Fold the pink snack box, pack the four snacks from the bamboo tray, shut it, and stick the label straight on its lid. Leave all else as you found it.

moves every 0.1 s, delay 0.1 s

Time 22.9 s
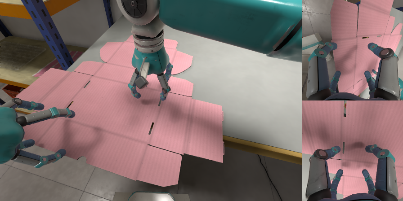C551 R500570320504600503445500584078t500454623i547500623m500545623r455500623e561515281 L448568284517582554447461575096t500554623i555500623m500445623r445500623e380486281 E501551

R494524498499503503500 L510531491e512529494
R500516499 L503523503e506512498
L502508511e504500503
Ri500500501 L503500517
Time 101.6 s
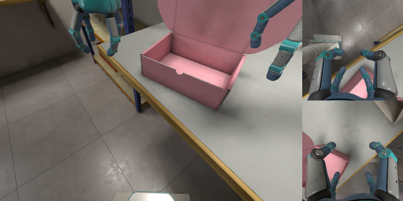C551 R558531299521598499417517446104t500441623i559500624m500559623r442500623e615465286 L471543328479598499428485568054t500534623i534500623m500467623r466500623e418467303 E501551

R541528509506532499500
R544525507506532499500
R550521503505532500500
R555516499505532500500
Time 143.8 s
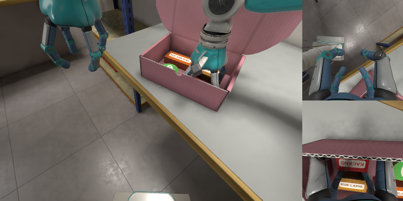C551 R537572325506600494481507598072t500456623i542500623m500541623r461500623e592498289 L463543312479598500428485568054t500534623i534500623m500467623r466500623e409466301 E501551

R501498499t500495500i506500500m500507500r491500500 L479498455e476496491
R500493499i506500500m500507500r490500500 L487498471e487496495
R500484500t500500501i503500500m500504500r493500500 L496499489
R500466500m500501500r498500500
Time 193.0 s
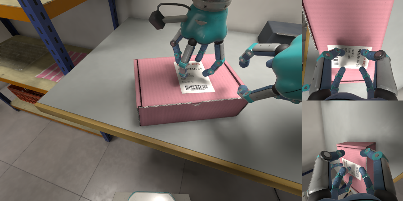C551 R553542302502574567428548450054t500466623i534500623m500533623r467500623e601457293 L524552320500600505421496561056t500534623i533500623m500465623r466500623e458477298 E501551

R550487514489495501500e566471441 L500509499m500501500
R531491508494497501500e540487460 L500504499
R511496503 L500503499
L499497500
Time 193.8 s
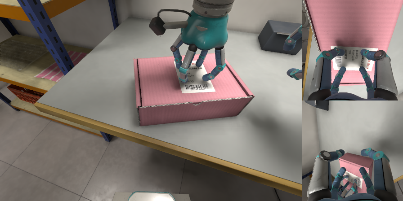C551 R572538307497583556432540438056t500465623i535500623m500534623r466500623e626443272 L524553317500600504421497561054t500534623i534500623m500466623r466500623e458476298 E501551

L501507494
L500508499
L500507499
L500504499
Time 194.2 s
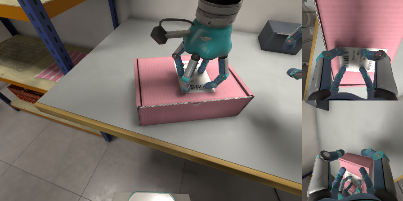C551 R572537307497583556432540438056t500465623i535500623m500534623r466500623e626443272 L525555313500600504421497561054t500534623i534500623m500466623r466500623e458477297 E501551

hold
hold
L500495499
L499485499
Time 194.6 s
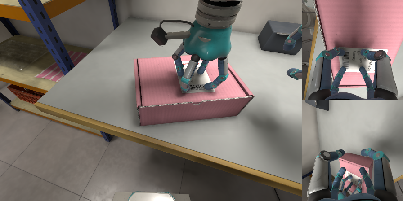C551 R572538307498583556432540438056t500465623i535500623m500534623r466500623e626443272 L525555313499600504421497561054t500534623i534500623m500466623r466500623e458478297 E501551

L494470500
L490462498
L492473498
L497489499
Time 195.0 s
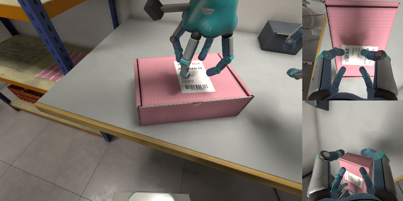C551 R572537307498583556432540438056t500465623i535500623m500534623r466500623e626443272 L522544313500600504421497561054t500534623i534500623m500466623r466500623e454471300 E501551

hold
L500499500
Rt500496500i504500500m500504500r496500500 L496499498t500504500i504500500m500496500r496500500
Rt500488500i512500500m500513500r487500500 L478495493502497499500t500513500i513500500m500487500r487500500e476490506
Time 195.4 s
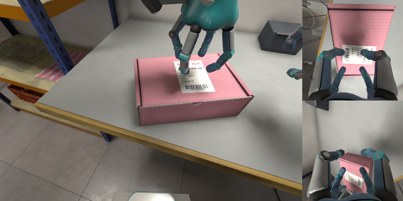C551 R572537307498583556432540438056t500465623i535500623m500534623r466500623e626443272 L522543313500600504421497561055t500534623i534500623m500466623r466500623e453470300 E501551

Rt500487500i513500500m500513500r487500500 L457491487503493498500t500513500i513500500m500486500r487500500e454484510
Ri510500500 L446489485503491497500e444484509
Rt500496500 L445490484503491496500e442485504
L447488484504492497500m500498500e445487499
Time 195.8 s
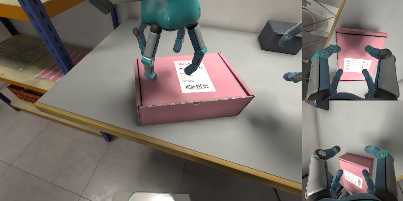C551 R572537307498583556432540438080t500453623i546500623m500546623r454500623e626443272 L504539308503600509415498553080t500547623i546500623m500453623r454500623e437464303 E501551

L448488483504492497500e446488495
L446491483503491497500i501500500r499500500e447490490
L450490485503492497500
L469493490501495498500
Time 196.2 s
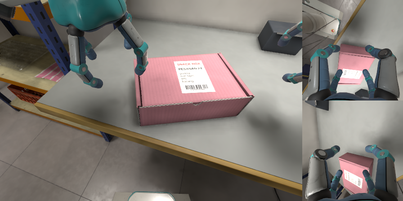C551 R572537307498583556432540438082t500452623i547500623m500547623r453500623e626443272 L481536302506599515409500541082t500547623i547500623m500452623r453500623e413459301 E501551

hold
L500499499500500501500
hold
hold
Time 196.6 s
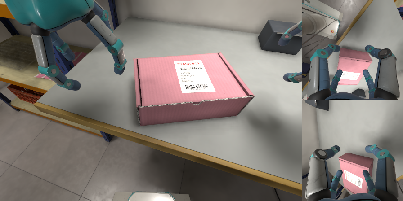C551 R572537307497583556432540438082t500452623i547500623m500547623r453500623e626443272 L476534300507598516408500539082t500547623i547500623m500452623r453500623e405457299 E501551

hold
hold
R500499499
hold
R499498498
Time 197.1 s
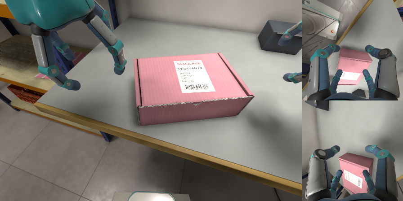C551 R572537307498583556432540438082t500452623i547500623m500547623r453500623e626443272 L476535300506598516408500539082t500547623i547500623m500452623r453500623e405457299 E501551

hold
hold
hold
hold
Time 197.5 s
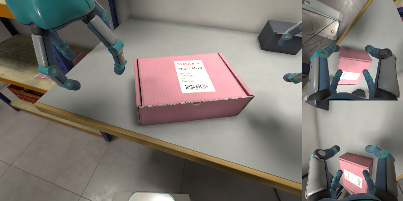C551 R572537307498583556432540438082t500452623i547500623m500547623r453500623e626443272 L476535300507598516408500539082t500547623i547500623m500452623r453500623e405457299 E501551

hold
hold
hold
hold
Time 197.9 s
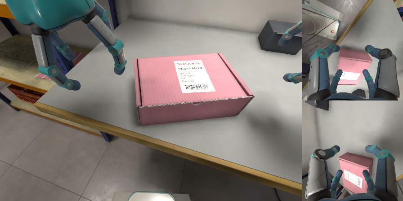C551 R572537307498583556432540438082t500452623i547500623m500547623r453500623e626443272 L476535300507598516408500539082t500547623i547500623m500452623r453500623e405457299 E501551

hold
hold
hold
hold
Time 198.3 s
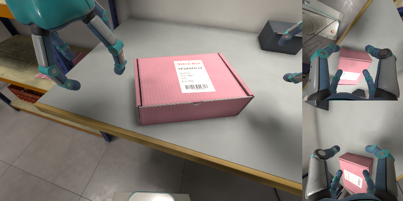C551 R572537307498583556432540438082t500452623i547500623m500547623r453500623e626443272 L476535300507598516408500539082t500547623i547500623m500452623r453500623e405457299 E501551

done
